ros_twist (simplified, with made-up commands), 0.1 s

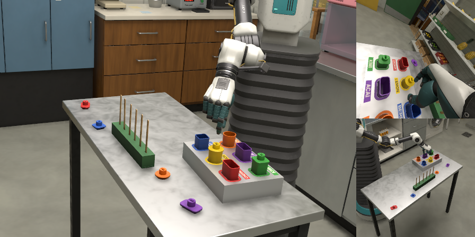R 681 -120 143, 4 -1 -100, 100 -6 4, 22, tips 15 21 125, 15 72 126, 6 43 74, -10 40 66, -21 39 60. Base. Camera 1925 19 641, -91 -19 -36, -24 97 7

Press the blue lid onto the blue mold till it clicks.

twist: {linear: {x: 0.003, y: 0.006, z: -0.001}, angular: {x: 0.00, y: 0.00, z: 0.00}}
gripper: {position: 0.022}
thumb: {thumb_x: 0.000, thumb_y: 0.000, thumb_z: 0.000}
index: {index_x: 0.000, index_y: 0.000, index_z: 0.000}
middle: {middle_x: 0.000, middle_y: 0.000, middle_z: 0.000}
ring: {ring_x: 0.000, ring_y: 0.000, ring_z: 0.000}
little: {little_x: 0.000, little_y: 0.000, little_z: 0.000}
cmd_vel: {linear: {x: 0.000, y: 0.000}, angular: {z: 0.00}}
